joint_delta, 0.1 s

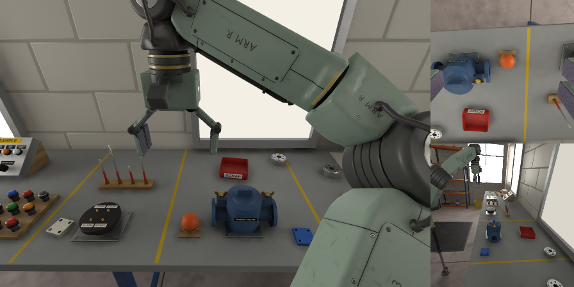R joints 48 123 -53 98 -47 115 -108, 567 96 1172, 0 0 -100, 0 100 0, 120. Torso joints 611. Base. Camera 248 5 1367, 88 6 -48, 6 -100 0

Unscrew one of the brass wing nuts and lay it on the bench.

R500501501501501500502500 B526480517
